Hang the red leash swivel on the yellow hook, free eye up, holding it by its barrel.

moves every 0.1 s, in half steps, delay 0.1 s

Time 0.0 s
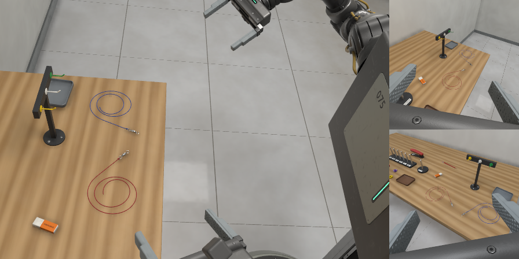C550 R532656467424543451439478576110e635660501 L507640321455537582589512544110e557642213

hold
R493512490501500498500
R483528476501498496500
R470550459501496491500
R460566446504496488500
R454576437504496488500
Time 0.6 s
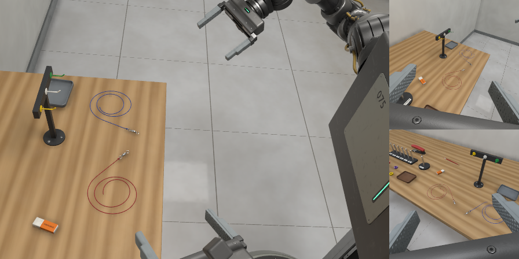C550 R526664460427548450436480574110e630660502 L507640321455537581589513544110e557642213

R452580433502496487500
R452582433503496485500
R452582433503496485480
R451582435505496486500e415530488
R452582433502494487460e412550471
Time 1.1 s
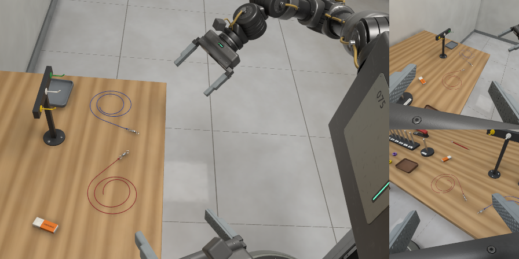C550 R514685443436558449431486571106e612662503 L507640321455537581589513544110e557642213

R452580433502494487500e413560460
R452580433503496485460e413564450
R452580433505496486474
R452580433505494486468
R453582432503494485500
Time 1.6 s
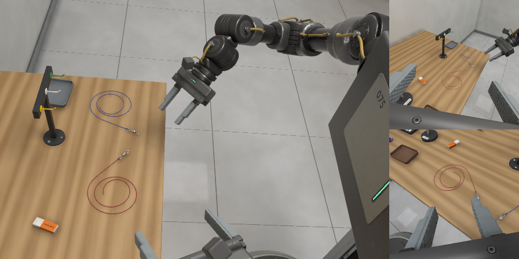C550 R503703428445565448427492568044e595674494 L507640321455537581589513544110e557642213

R453578435503496485500
R457572440504496488500
R463562449504498491500
R470550459503498492500
R478536469502498494500
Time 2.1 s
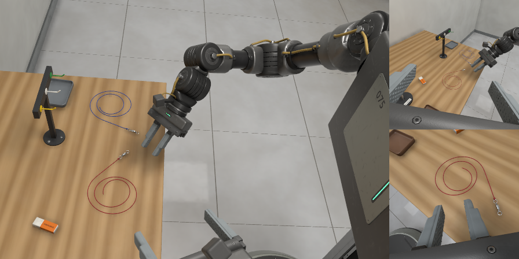C550 R492723412455573448424499565030e576685476 L507640321455537581589512544110e557642213

R487522481501498496500
R496512492
hold
hold
hold
R482510519
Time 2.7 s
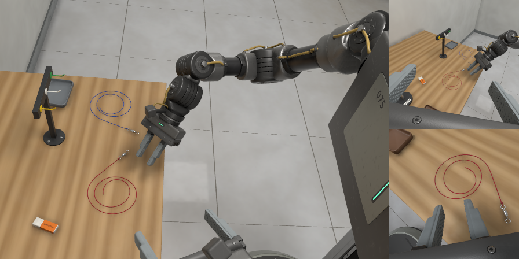C550 R490726410457574448423500564030e574686473 L507640321455537582589512544110e557642213

R460522538
R445534552
R443540555
R449542550
R457538543e471492486
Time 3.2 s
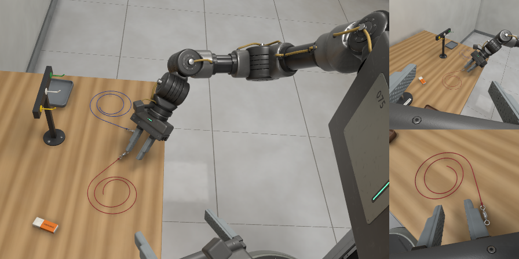C550 R480732419457574448423500564030e569683473 L507640321455537581589512544110e557642213

R470532528
R480524518
R490514510
R496504505
hold
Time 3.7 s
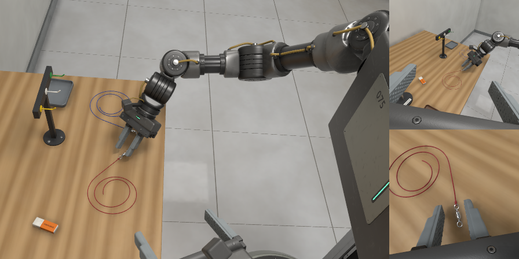C550 R473740426457574448423500564030e563682470 L507640321455537581589512544110e557642213

hold
R500510500
R500520500
R500526500
R500522500
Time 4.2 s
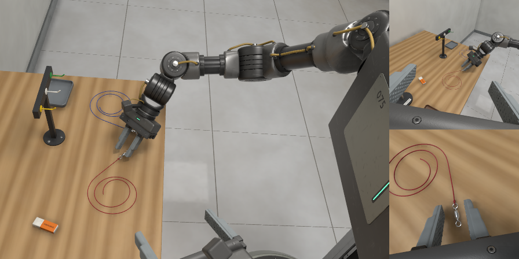C550 R473742426457574448423500564030e563682469 L507640321455537581589512544110e557642213

R500512500
R500506500500498500469
hold
R500502500500500500500
hold
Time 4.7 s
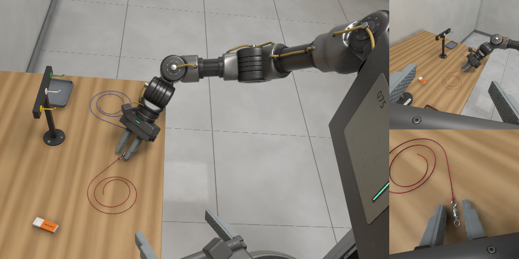C550 R473744426457574448423500563011e563682469 L507640321455537582589513544110e557642213

hold
hold
R500500500
R499486502496508495500
R496470502493518490500
R493460503485534479500
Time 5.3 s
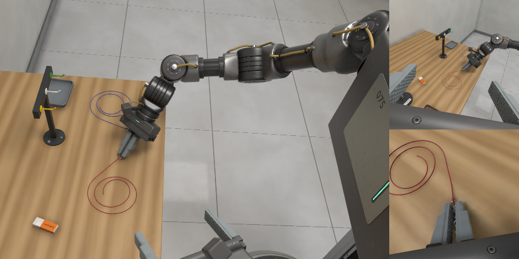C550 R473742426456574449427504568006e564682469 L507640321455537581589512544110e557642213

R493462503478546472500
R489462505475556467500e499508487
R488464506473558466500e496508485
R485464507473558469500e492506484
R484464508472558470500e489502485
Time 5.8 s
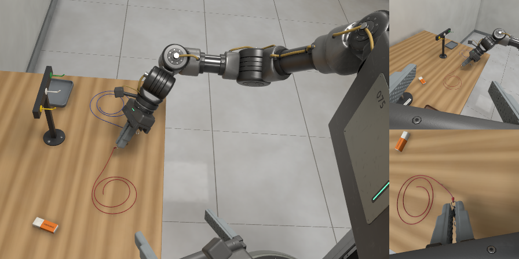C550 R470732427454575454469536588006e563684467 L507640321455537581589512544110e557642213

R481462509472558470500e486500485
R481462509471558469500e482498484
R480464508472558470500
R477464511471560472500
R476464510470560473500
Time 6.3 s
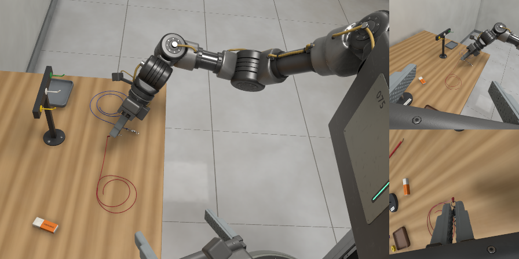C550 R465723430451577459526558577006e559683463 L507640321455537581589512544110e557642213

R476464510470560473500e477482498
R476464510470558473500e475474507
R473464513469560475500e475474507
R473466513469560475500e478476504
R473466513468560477500e476476502
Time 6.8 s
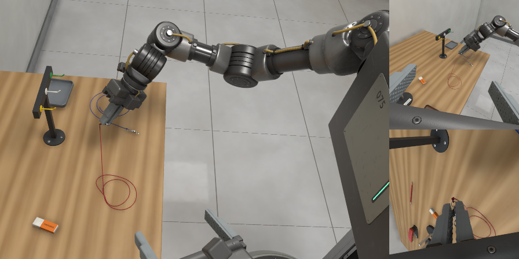C550 R459714432448578465570562534006e553678463 L507640321455537581589512544110e557642213

R473466513468560477500
R473468513468560479500
R472468512468562479500
R472472512468560479500
R470470511467560481500
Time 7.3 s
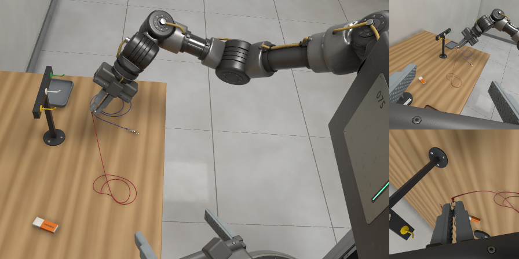C550 R452706435446579471584549476006e546674460 L507640321455537581589512544110e557642213

R472472512466560483500
R473474510466560483500
R473476513466562483500
R473476513466560485500
R475480511468558487500
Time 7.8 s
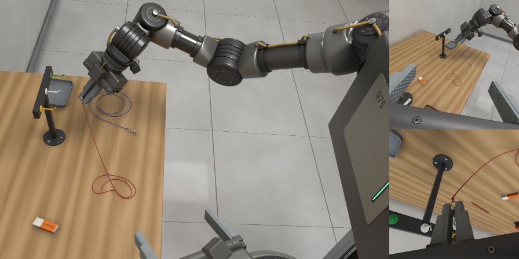C550 R445700438444579476565525428006e541671456 L507640321455537581589513544110e557642213

R479484509471550489500e485498469
R483486507475544490500e486500468
R488492506483532493500e492502477
R492494504488522496500
R496496502
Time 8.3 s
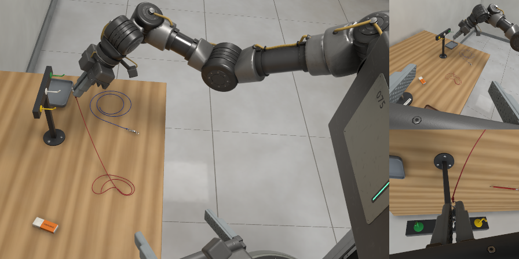C550 R441697440442579481533501406006e538670449 L507640321455537581589512544110e557642213

R499498502498504499500
hold
R500500500500500500500
hold
hold
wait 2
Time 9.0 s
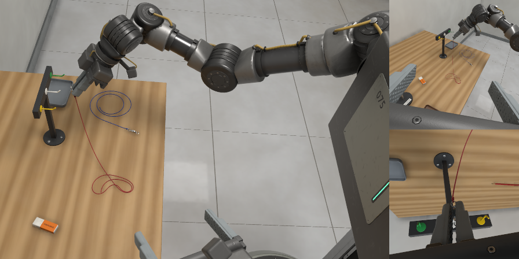C550 R440697440442579481532500405006e538670449 L507640321455537582589512544110e557642213

R497498483501510496500
R496496465501520488500
R493494451502526484500
R493494448504526484500
R495496452503526485500
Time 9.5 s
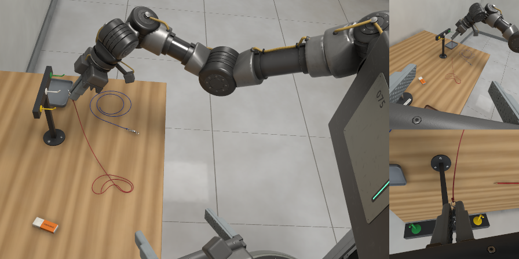C550 R439696434447584489519499402006e534668441 L507640321455537581589512544110e557642213

R496496460502522487500
R495500467501516491500
R491504471502510494500
R488506479
R488508489
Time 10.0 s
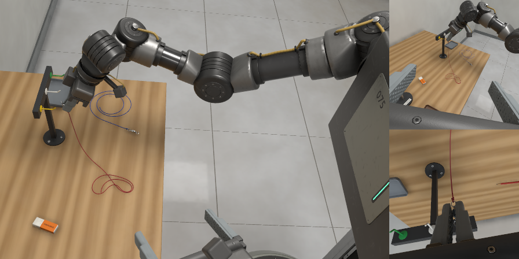C550 R438696425453588498504500400006e531665434 L507640321455537581589512544110e557642213

R490510497
R490510500
R492510501
R492508501
R493508500
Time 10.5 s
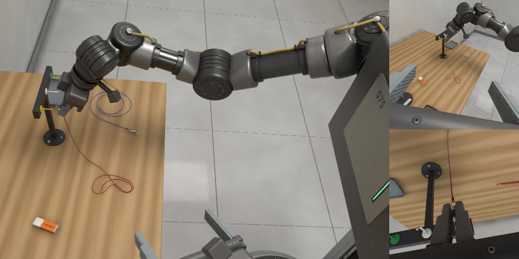C550 R435698424453588498504500400006e530664436 L507640321455537581589512544110e557642213

R491508499
R490508500
R492508501
R492506501
R491502499
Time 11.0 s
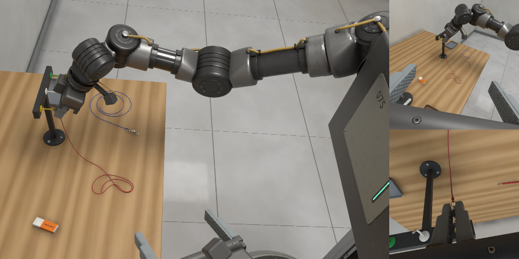C550 R433701424453588498504500400006e529662436 L507640321455537581589512544110e557642213

R491500499
R491500499
hold
hold
hold
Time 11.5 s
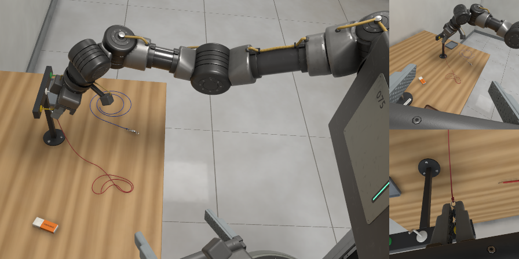C550 R431701424453588498504500400006e528660436 L507640321455537581589512544110e557642213

hold
R500500500500500500523
hold
hold
hold
R503498500
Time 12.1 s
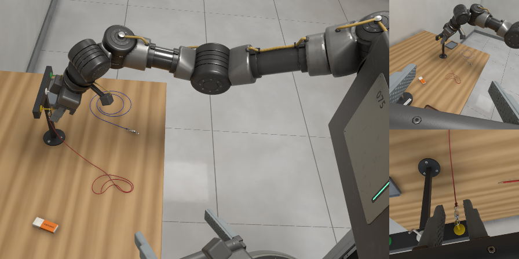C550 R431701424453588498504500400029e528660436 L507640321455537582589512544110e557642213

R521496498
R543492499500500500525
R569484500
R585472502
R587466506e531558399
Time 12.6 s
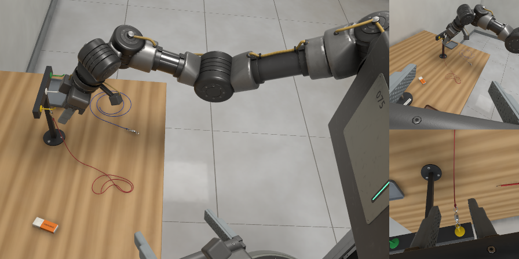C550 R441698423453588498504500400054e534671431 L507640321455537582589512544110e557642213

R581470507e528544372
R571482504e524528384
R555488502e520516421
R529492504
R512498504
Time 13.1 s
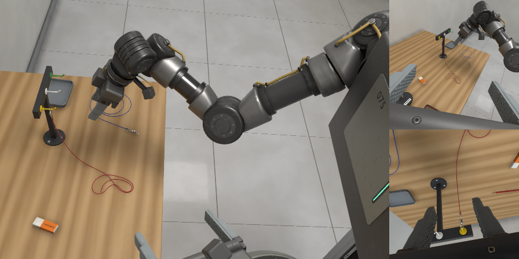C550 R457692424452588498504500400054e539678409 L507640321455536582589512544110e557642213

hold
hold
hold
hold
hold
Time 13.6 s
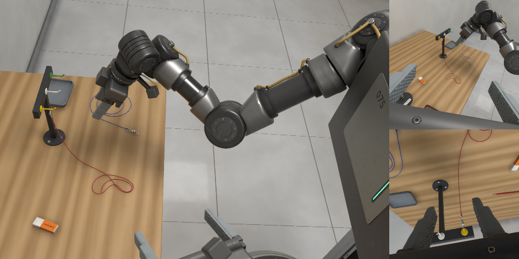C550 R458692424453588498504500400054e539678408 L507640321455537582589512544110e557642213

hold
hold
hold
hold
hold
